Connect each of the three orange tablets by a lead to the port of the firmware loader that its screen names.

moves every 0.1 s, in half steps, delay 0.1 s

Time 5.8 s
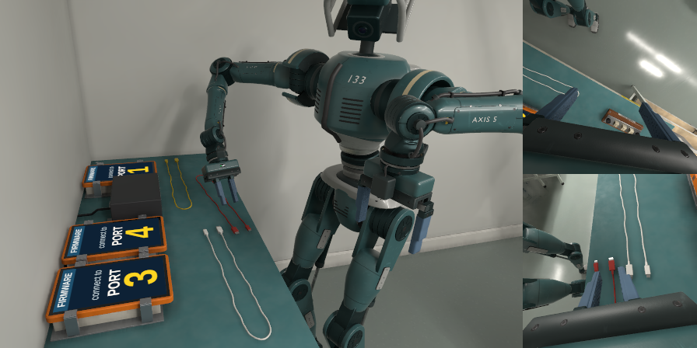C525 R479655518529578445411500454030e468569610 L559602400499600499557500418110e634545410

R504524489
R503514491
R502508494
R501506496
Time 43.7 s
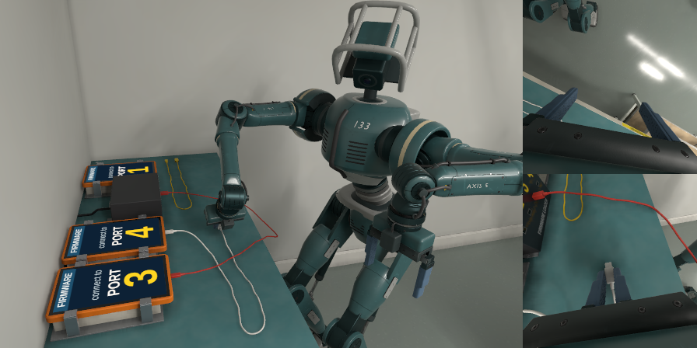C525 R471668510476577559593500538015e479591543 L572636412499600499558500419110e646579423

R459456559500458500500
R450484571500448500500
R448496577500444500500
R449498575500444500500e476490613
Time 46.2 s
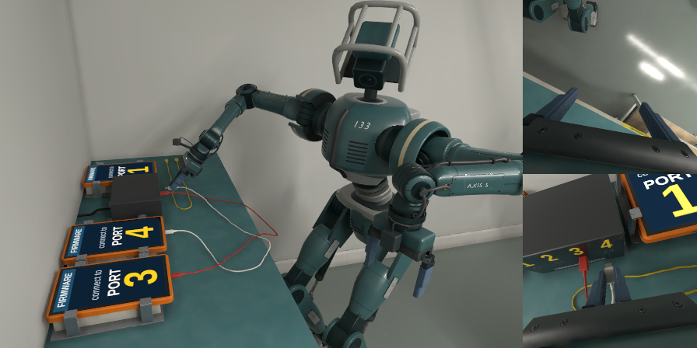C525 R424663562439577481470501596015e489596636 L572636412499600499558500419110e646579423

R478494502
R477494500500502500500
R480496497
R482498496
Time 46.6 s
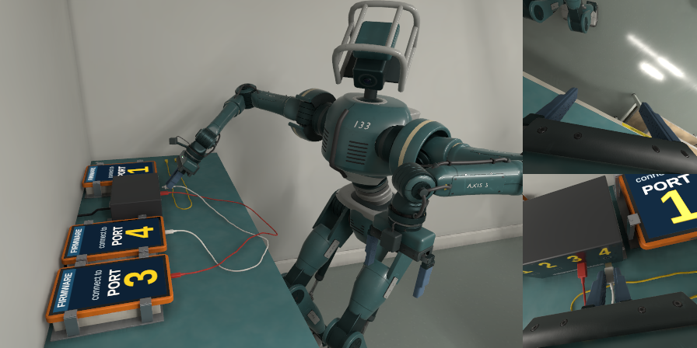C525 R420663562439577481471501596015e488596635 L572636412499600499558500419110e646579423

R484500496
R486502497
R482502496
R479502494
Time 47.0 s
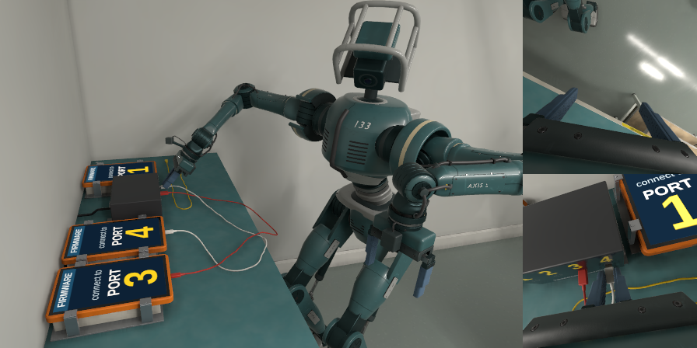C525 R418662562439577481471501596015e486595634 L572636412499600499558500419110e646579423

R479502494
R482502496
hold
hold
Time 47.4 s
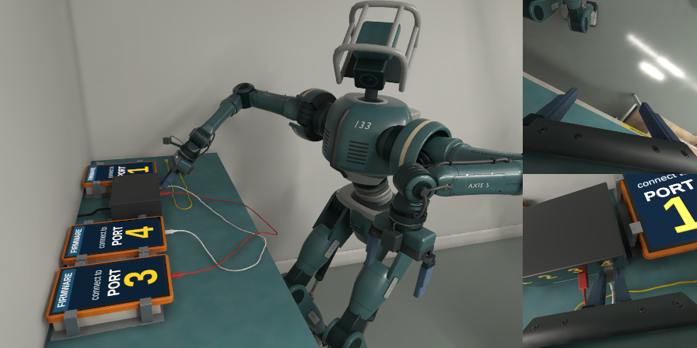C525 R416662561440578482471501596015e485595632 L572636412499600499558500419110e646579423

R494502500
R501502503
R504502501
hold
hold
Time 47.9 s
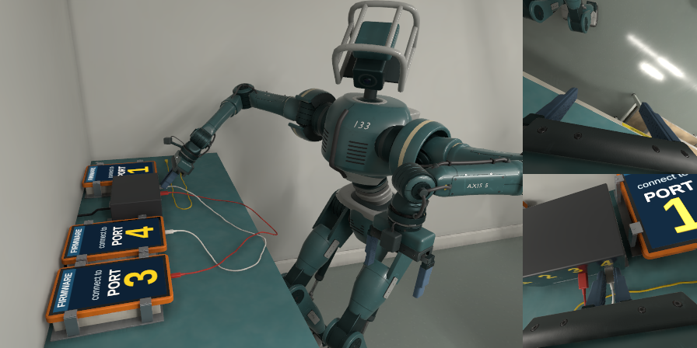C525 R416662561439577481471501596015e486595633 L572636412499600499558500419110e646579423

R502500501501500498514
hold
hold
hold
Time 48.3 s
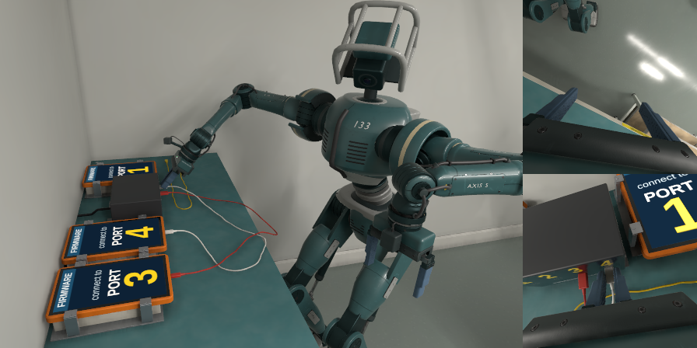C525 R416662561439577481471501596015e486595633 L572636412499600499558500419110e646579423

hold
hold
hold
hold
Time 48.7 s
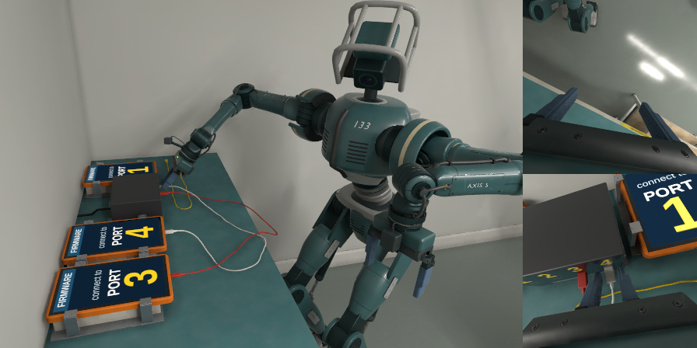C525 R416662561439577481471501596029e486595633 L572636412499600499558500419110e646579423

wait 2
R517480506
R530460517500504500500
R524456545500522500500
R507466575502540501500
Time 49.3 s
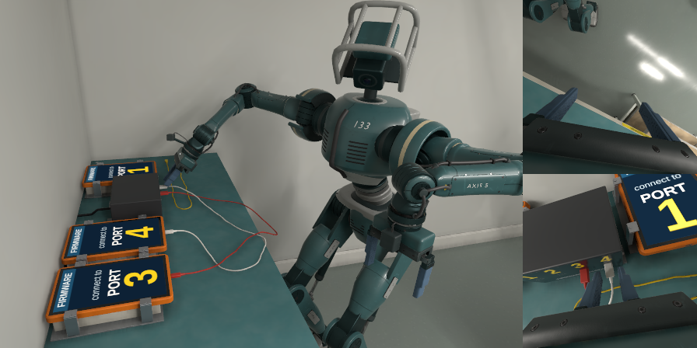C525 R420658563439577482473501596029e489596636 L572636412499600499558500419110e646579423

R486484591502552501500
R473500597500558500500
R467506596500560500500
R467508596501560498497
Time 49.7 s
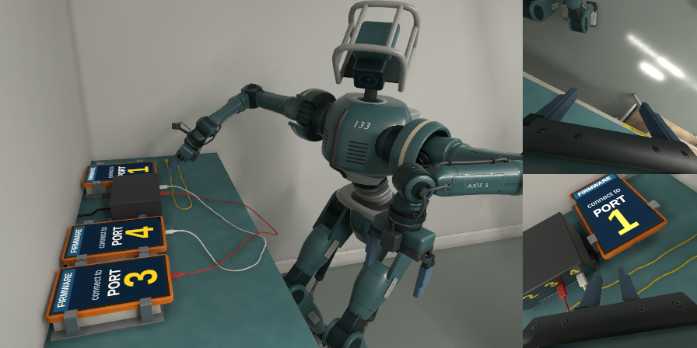C525 R418654581436577505508501600029e493597641 L572636412499600499558500419110e646579423

R469506597503560499497
R469506595503560499500
R471506596502560501500
R471506596500560500500
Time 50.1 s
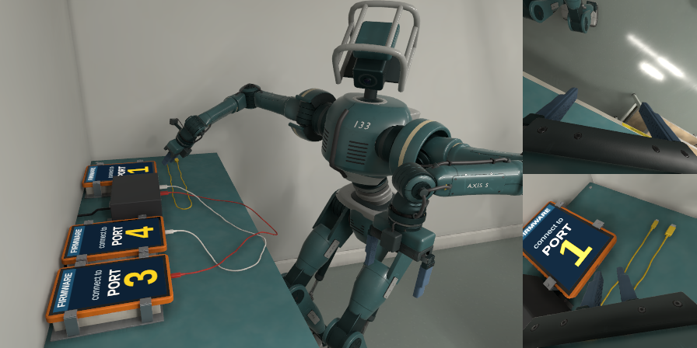C525 R411655602445577532551500586026e491597639 L572636412499600499558500419110e646579423

R474506595500560500500
R475506591502560501500e472490466
R475512587503554499500e470492461
R475514578500544500500e470496461
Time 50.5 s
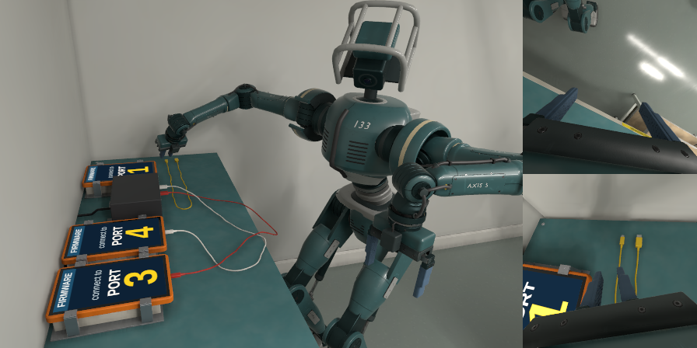C525 R405657623465577553583500555026e486595633 L572636412499600499558500419110e646579423

R483520558500528500500
R489520534500512500500
R493520519
R496514511
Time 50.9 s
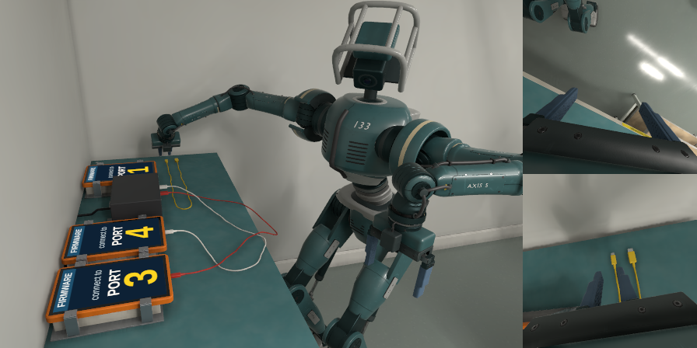C525 R402661636478577560594500534026e481596627 L572636412499600499558500419110e646579423

R498508506
R499504504
hold
R500502500
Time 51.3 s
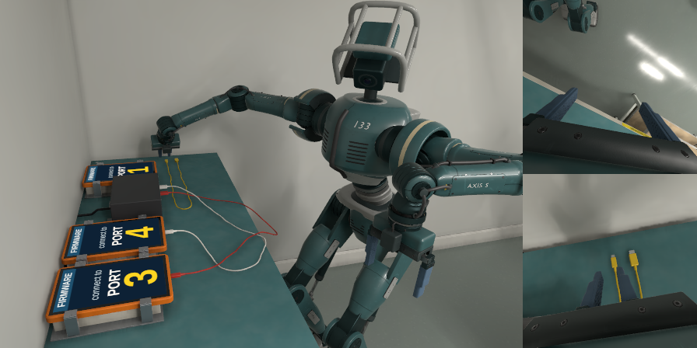C525 R401663638478577560594500535026e481596627 L572636412499600499558500419110e646579423

hold
hold
R497514520500504500500
R496530539500506500500
R497540542500506500500
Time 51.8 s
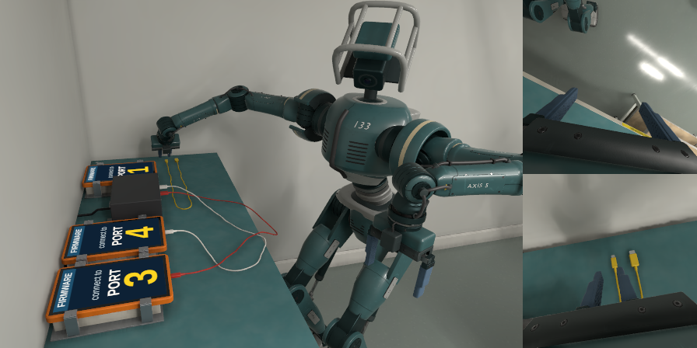C525 R401664639479577560594500534026e481597626 L572636412499600499558500419110e646579423

R496542533
R498536518
R500526506
R500516500
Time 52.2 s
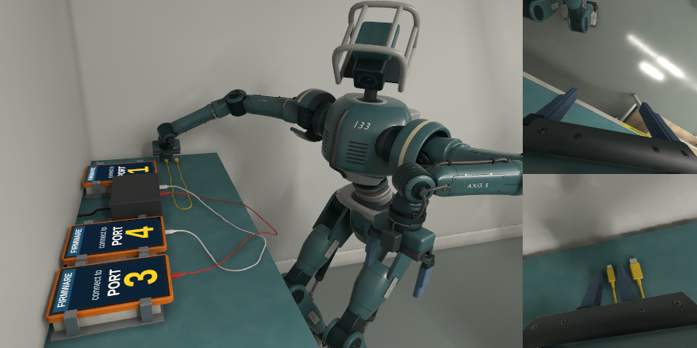C525 R400672646481577561595499531026e479600624 L572636412499600499558500419110e646579423

R500516500500502500474
hold
R499516502498500499500
R497516501
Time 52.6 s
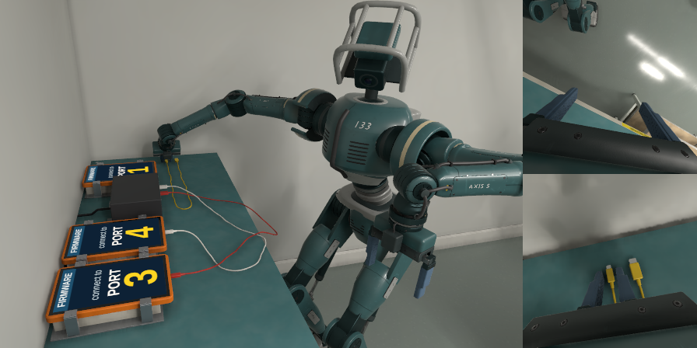C525 R400672646481576562595500530018e479601623 L572636412499600500558500419110e646579423

hold
hold
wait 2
R497492501
R498466499498496499500
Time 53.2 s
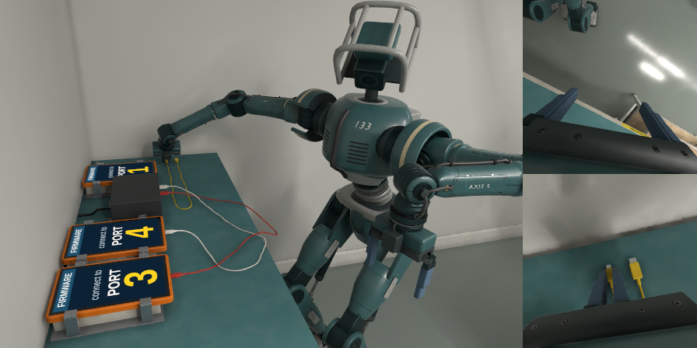C525 R400672646480576562595500530011e479601623 L572636412499600500558500419110e646579423

R505440487498484499500
R515432471500470500500
R520456458500456500500
R523486449500446500500
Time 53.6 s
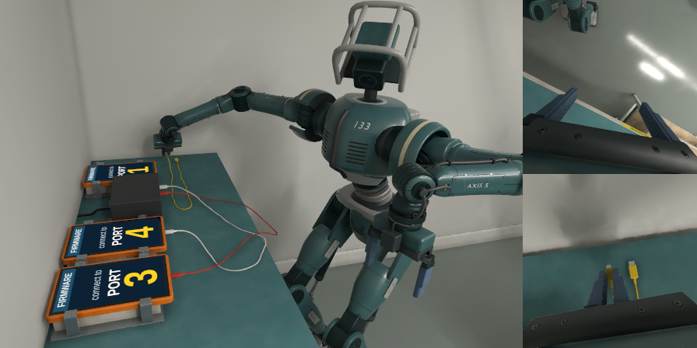C525 R401662643474577558591500542011e485597632 L572636412499600499558500419110e646579423

R524498445500442500500
R525498443499442502500
R528498442497442501500
R528498442498442499500
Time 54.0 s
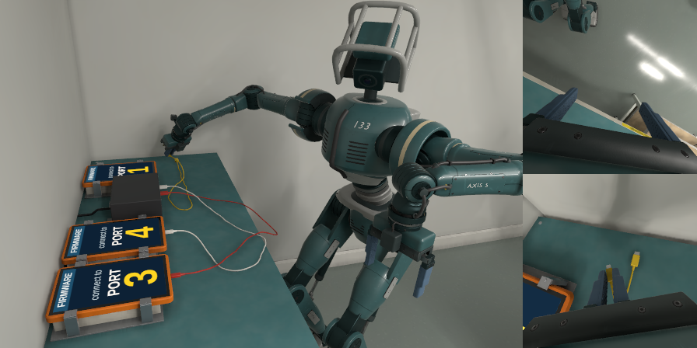C525 R406660632452577543566500575011e497599644 L572636412499600499558500419110e646579423

R528500442500442500500
R528500440499442502500e546516525
R530500441497442501500e548514526
R530498441498442499500e543512522
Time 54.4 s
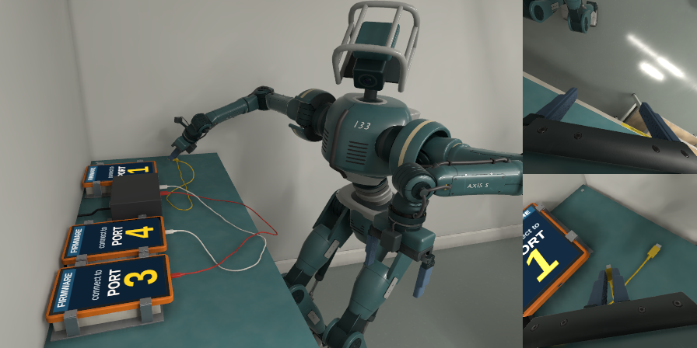C525 R413660619439577519528500596011e507601651 L572636412499600499558500419110e646579423

R532498442500442500500
R528500440500444500500
R505512446500454500500
R480522456500466500500
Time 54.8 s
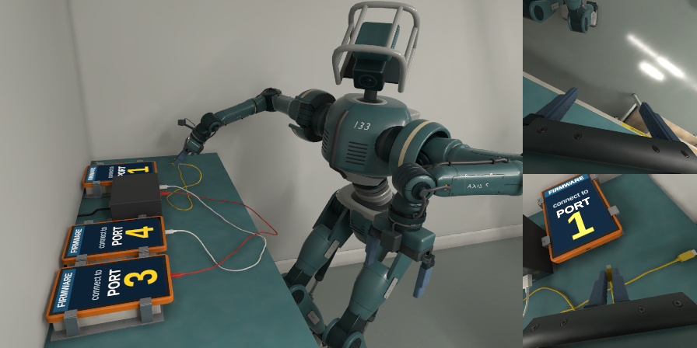C525 R419659606437577491486500599011e514603654 L572636412499600499558500419110e646579423

R470520472500482500500
R471510485
R477502492
R485502494
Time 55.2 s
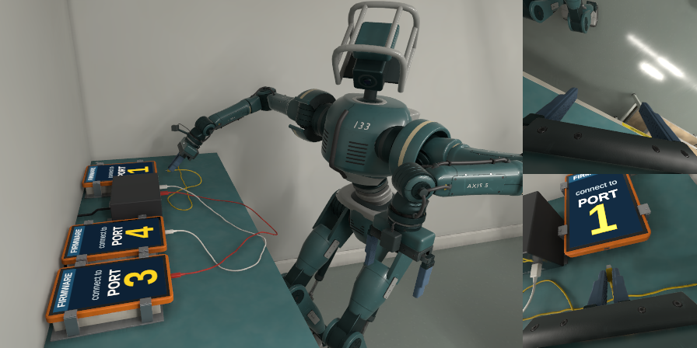C525 R414663600439577481470500595011e508601651 L572636412499600499558500419110e646579423

R490502498
R494500498
R496500499
hold
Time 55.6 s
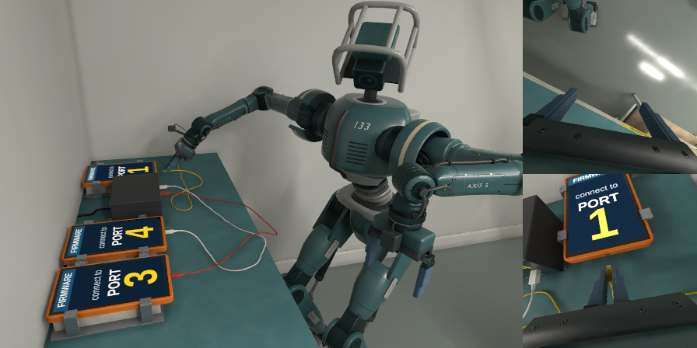C525 R412663599439577481470500596011e505601650 L572636412499600499558500419110e646579423

hold
hold
R489496500
R478492501
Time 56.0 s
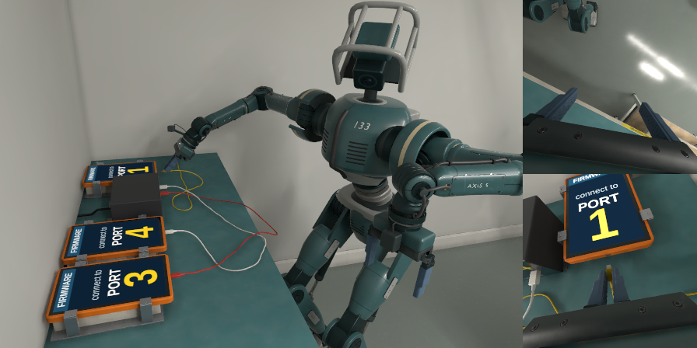C525 R411663599439577481471500596011e505601650 L572636412499600499558500419110e646579423

R477494498
R482496496500502500500
R484498496
R482500496
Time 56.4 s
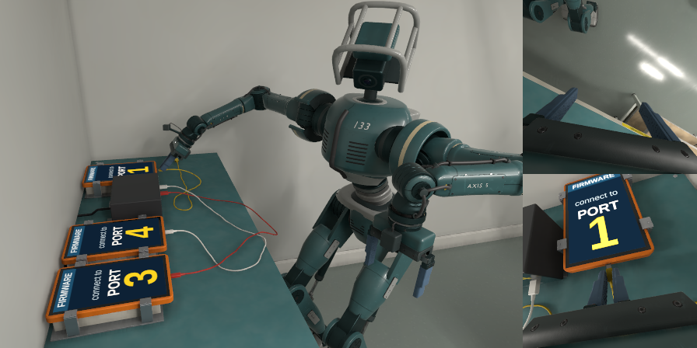C525 R407662598439577482471500596011e502600648 L572636412499600499558500419110e646579423

R482498496
R479498494
R480500497499500504500
hold
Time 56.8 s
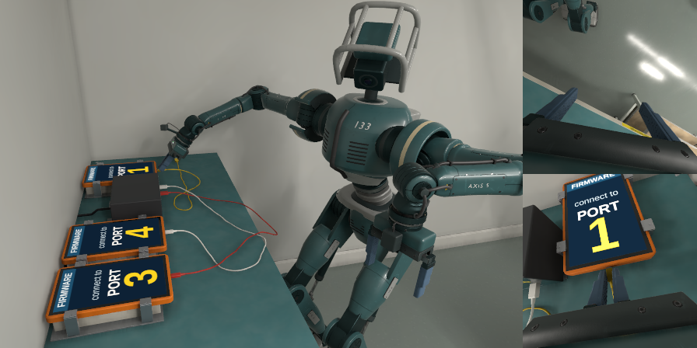C525 R405662597440578482471500596011e500600646 L572636412499600499558500419110e646579423

hold
R496498500
R501498503
R502498501
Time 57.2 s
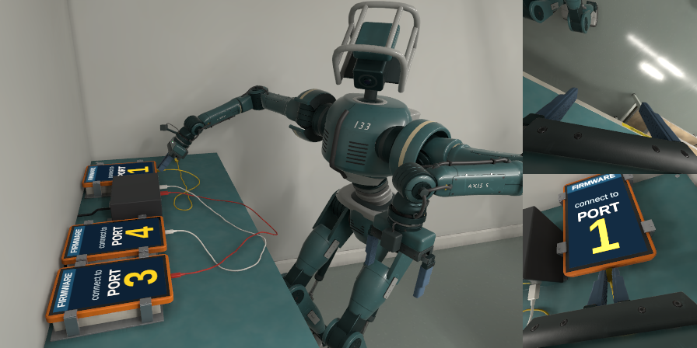C525 R405662597439577481471500596011e500600646 L572636412499600499558500419110e646579423

R502498501
hold
hold
R502498501500500500518
hold
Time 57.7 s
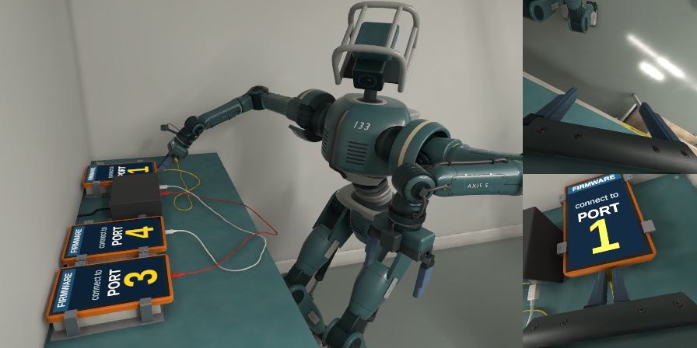C525 R405662597439577481471500596011e500600647 L572636412499600499558500419110e646579423

hold
hold
hold
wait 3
R515482506
